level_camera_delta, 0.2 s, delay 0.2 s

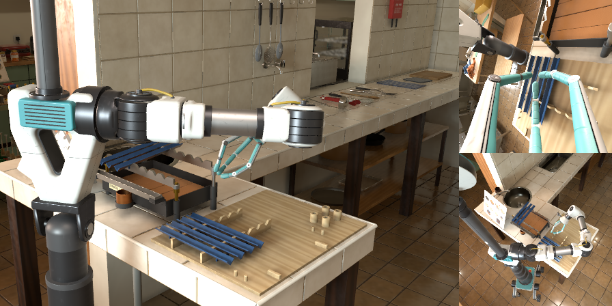R -15 544 1493, -67 70 -25, 62 71 34, 17, tips 0 -15 200, 13 8 200, -13 7 199. Base. Camera 743, 1 31 95, 100 -2 0

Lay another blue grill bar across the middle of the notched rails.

R533592467495461496499t500500500i500500500m500500500 B500500500
